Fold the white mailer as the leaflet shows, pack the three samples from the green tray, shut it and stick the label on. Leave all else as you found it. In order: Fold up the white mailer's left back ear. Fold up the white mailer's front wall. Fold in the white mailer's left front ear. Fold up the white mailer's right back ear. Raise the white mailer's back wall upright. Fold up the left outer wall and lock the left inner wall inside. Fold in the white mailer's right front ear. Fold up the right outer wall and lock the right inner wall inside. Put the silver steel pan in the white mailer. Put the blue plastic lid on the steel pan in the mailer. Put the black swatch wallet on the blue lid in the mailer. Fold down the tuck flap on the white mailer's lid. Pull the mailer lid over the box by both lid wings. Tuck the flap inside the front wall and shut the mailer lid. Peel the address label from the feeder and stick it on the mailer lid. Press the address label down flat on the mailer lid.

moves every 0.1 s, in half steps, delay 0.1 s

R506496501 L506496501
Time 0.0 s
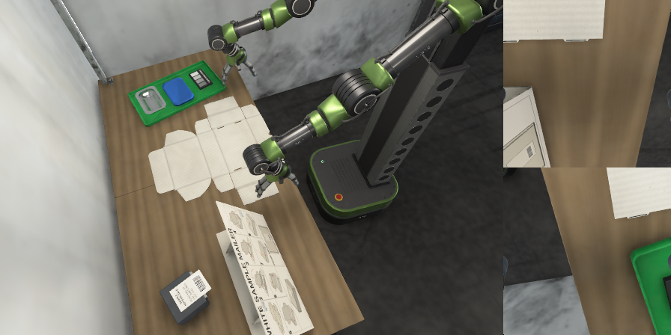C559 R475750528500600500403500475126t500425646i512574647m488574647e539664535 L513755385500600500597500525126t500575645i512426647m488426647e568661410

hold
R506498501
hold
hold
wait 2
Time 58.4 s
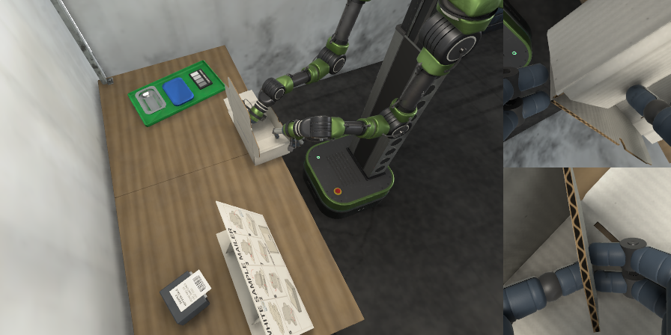C559 R479778479450585517533501594000t500495624i512508629m488510629e581740539 L525763445482593531407474524061t500540642i512462643m488463642e630743447

L487504482445532525500i500497501
L479506482439536531500t500501500i500499500m500499500
L467506478436544530500
L456508475436548526500t500499500m500501500
L444508474436554522500t500495500i500503500m500503500
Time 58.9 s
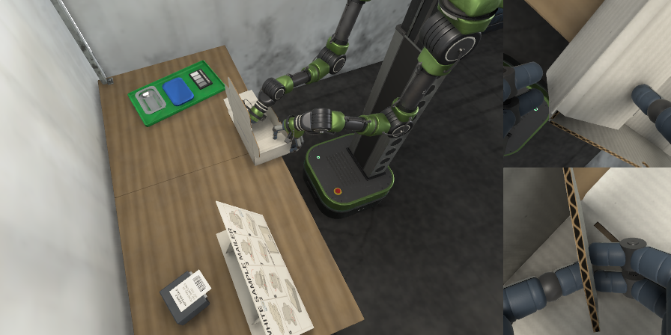C559 R479778479450585517533501594000t500495624i512508629m488510629e581740539 L522763441471596502419474553070t500545643i512458644m488458644e632743448

L437508471438556518500t500493500i500504500m500504500
L434516466446562515500
L435526460456562513500i500503499
L446536456467550511500
R505522504501500497500 L460540459479534511500
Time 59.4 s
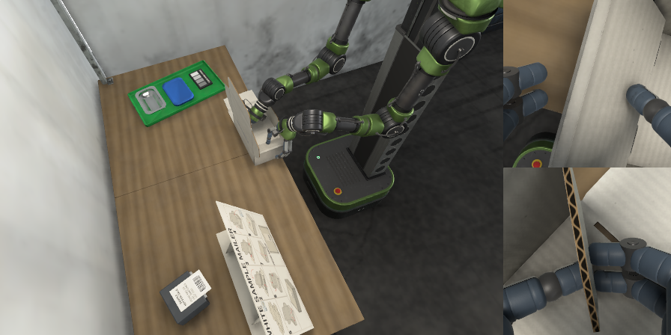C559 R479778479450585517533501594000t500495624i512508629m488510629e581740539 L510765435455587480449493586061t500540643i512462644m488461644e625742447

R502516503505500485500 L474534469t500497499
R498508501508500476500 L482524483494508506500m500501499
R497500499509500478500 L489516493
R496494498 Li500501499m500501499
R496494498 L497506502498500501500t500497499m500502499
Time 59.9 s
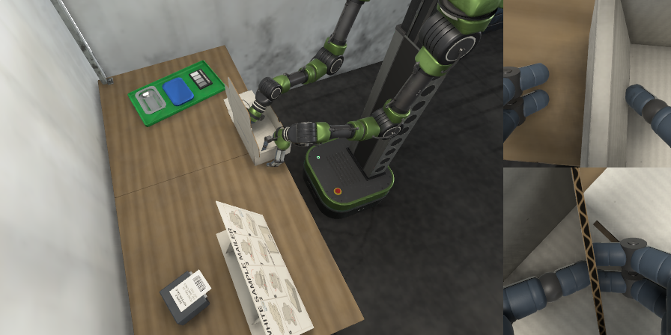C559 R479778479457588520533494594000t500496623i512509629m488509630e577738536 L504771429448583480463500593059t500538642i512463643m488463644e622742446

R497494499 L499502503t500496499i500502499
R501496502499500498500 Lt500495499i500502499m500503499
L499500503t500495499i500503499
Lt500495498i500503499m500503499
L498500501t500495498i500503499m500503499
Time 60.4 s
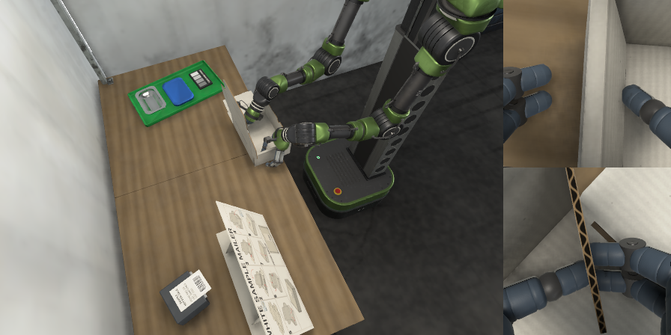C559 R479777479460589522533492594000t500495624i512508630m488510630e575738535 L504772429447582479463500593053t500535641i512465642m488465642e622742446

L498500501499500503500t500495498i500503499m500503499
Lt500495498i500503498m500503498
L501498502t500495498i500503498m500503498
L501496502t500494497i500503498m500503498
Lt500494497m500502498
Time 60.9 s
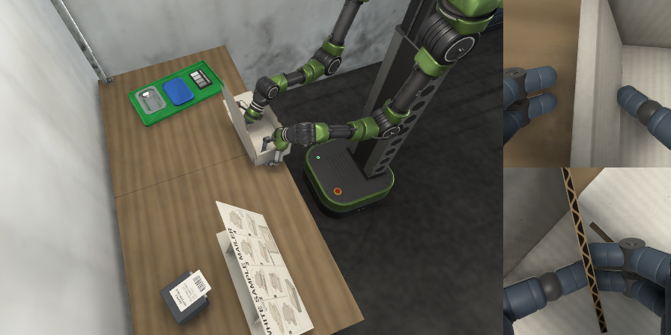C559 R479777479460589522533492594000t500495624i512508630m488510631e575738535 L503772429446582479463500593044t500531639i512470640m488470640e622742446

L503494501t500494497i500502498m500502498
Lt500495497i500503498m500502498
L503494501t500495497i500503498m500503498
Lt500495497i500503498m500503498
Ri500489493m500485490 L501496502t500495496i500503497m500503497
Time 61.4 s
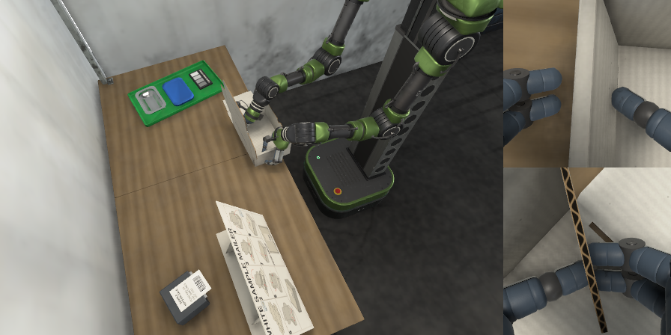C559 R479777479460589522533492594000t500495624i512508630m488510631e575738535 L503771430446582479463500593036t500526636i512474637m488473637e622742446

L501496502t500495496
Lt500487487i500511490m500511490
Lt500479486i500519489m500519489
Li500517491m500517491
Lt500488495i500511497m500510497
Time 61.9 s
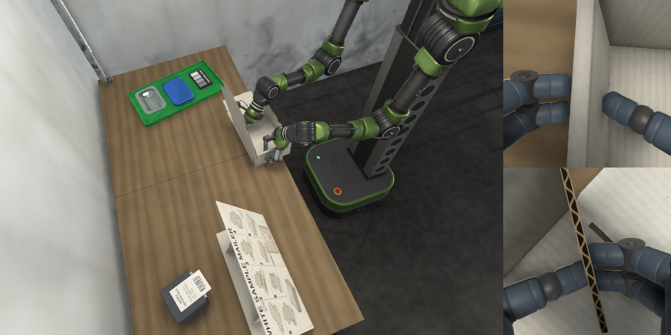C559 R479777479460589522533492594000t500495624i512508630m488510631e575738535 L503771430446582479463500593014t500515626i512484628m488484628e622742446

Lm500507499
Lt500494498i500507499m500506499
Lt500493497i500508498m500507498
Lt500492496i500508497
Lt500491495i500509496m500508496
L501500502
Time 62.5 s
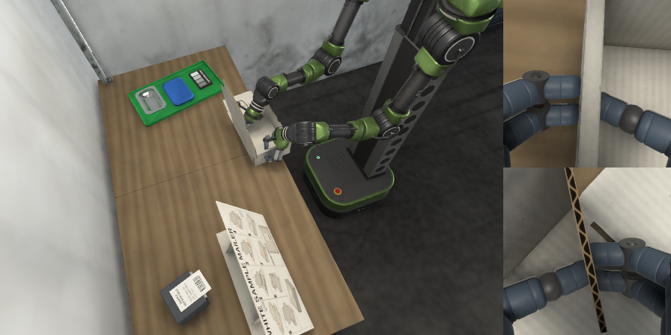C559 R479777479460589522533492594000t500495624i512508630m488510630e575738535 L503771430446582479463500593005t500511626i512489629m488489629e622742446

L501510502t500494498i500506498m500505498
L501522502t500497499i500504498m500503498
L501530502t500498500i500504499m500503499
L503538501
L501540502
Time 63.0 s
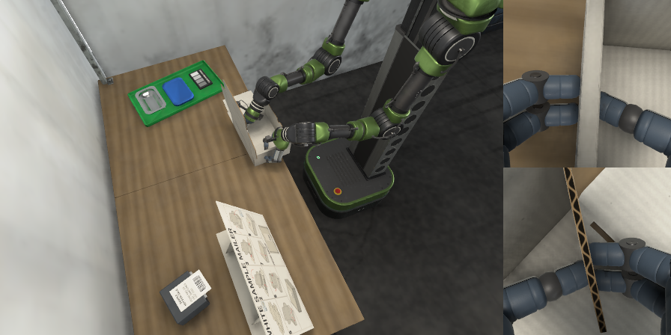C559 R479777479460589522533492594000t500495624i512508630m488510630e575737535 L503772430446581479463500593005t500510627i512488629m488489629e622742446

L501536502t500497499
L502534503i500503499m500502500
L504540502499500498500t500498499
L503538501
hold
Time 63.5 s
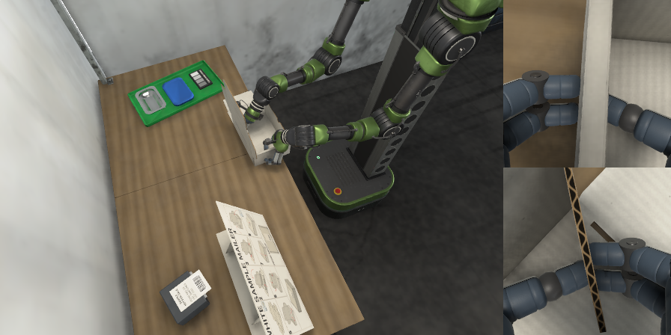C559 R479777479460589522533492594000t500495624i512508630m488510630e575737535 L503776430447582479463499593005t500511627i512488629m488488629e622742446

L503524501i500503499
L500512500
R499500498 L500500500
L500490500
L500488500
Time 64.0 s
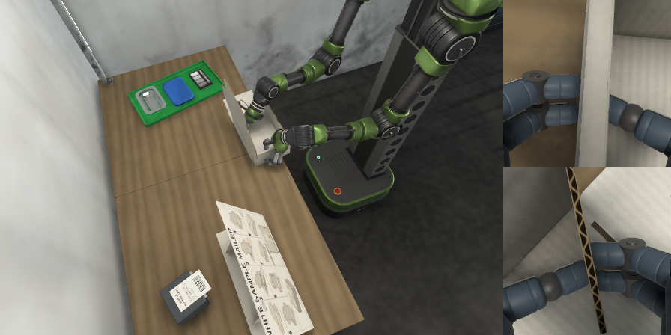C559 R479777479460589522533492594000t500495624i512508630m488510630e575738535 L503776430449583480463500593006t500511627i512488629m488488630e621742446

L501488502i500503499
Lt500499500i500501500m500501500
L502492503t500501500i500499500m500499500
L501494502t500502500i500498500m500498500
L501494502t500500499i500500499m500500499
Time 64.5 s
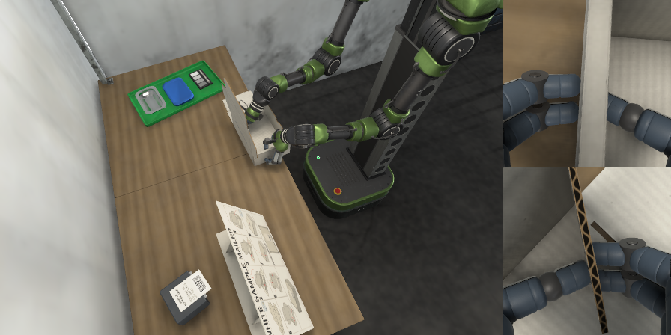C559 R478777479460589522533492594000t500495624i512508630m488510630e575738535 L503775430447582479463500593007t500512628i512488630m488488630e622742446

Lt500501499i500500499m500499499
L501496502t500503500i500497500m500497500
L501496502t500509501i500491500m500492500
L501496502
Lt500506501i500495500
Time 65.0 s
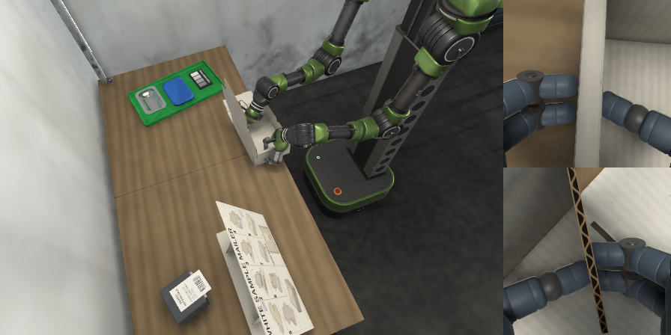C559 R479777479460589521533492594000t500495624i512508630m488510630e575738535 L503774430447582479463500593015t500516628i512484630m488484630e622742446

hold
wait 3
L503498501
L504496500
hold
hold
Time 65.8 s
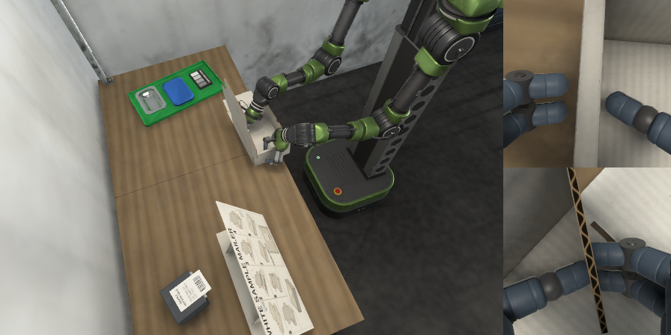C559 R478777479460589522533492594000t500495624i512508630m488510630e575738535 L503773430447582479463500593026t500522629i512479630m488479630e622742446

hold
R501494502t500508495i500491495m500488492
R501490502t500503499i500497499m500496498 L504490502t500503501i500498501m500497501
R501486502t500499500i500501500m500501500 L508448505
R503482501 L511402510t500505500i500496500m500496500
R503482501t500498499i500501499m500501499 L510380527500500496500t500503500m500497500
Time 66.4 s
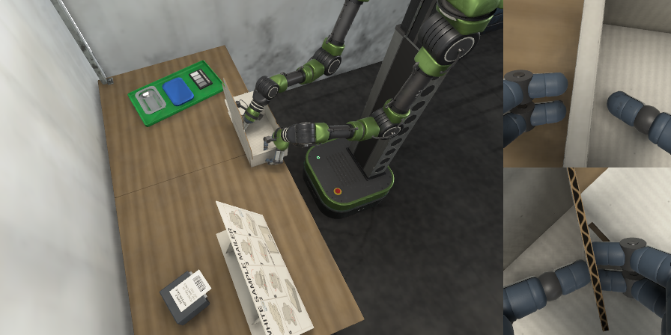C559 R478776479460589521533492594000t500494625i512509631m488511631e575738535 L504772430447582479463500593029t500524630i512478631m488477631e623742446

R503482501t500500499i500499499m500499499 L503386550499498487500t500503500i500496500m500497500
R500482500t500495500i500505499m500504499 L488422586498498475500t500502500i500497500m500497500
R501480502t500493502i500506500m500504499 L476466612496498467500t500502500
R505466504t500485504i500512500m500510500 L474528606496498472500m500499499
R507448507t500492504i500506500m500504500 L482578580497500481500
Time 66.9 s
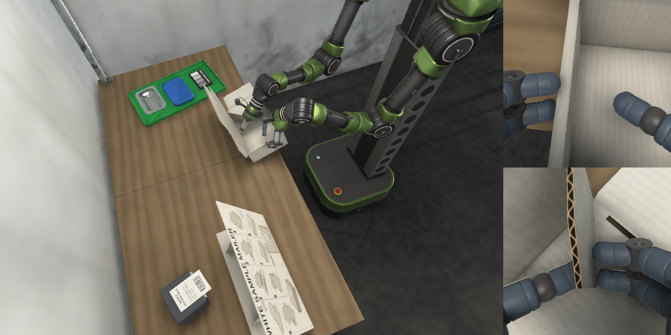C559 R478773479460589521533492594007t500489625i512513630m488514630e575737534 L503754441455587478463505593039t500528630i512473631m488471631e613740447

R511432510t500490503i500510500m500507500 L491606546500500488500m500501499
R517426513i500505500 L498612523m500501500
R527428521t500493501i500506500m500506500 L501596509
R539434532i500502500 L502578503i500502500
R553440543500498500500t500495500i500504500m500505500 L501560502
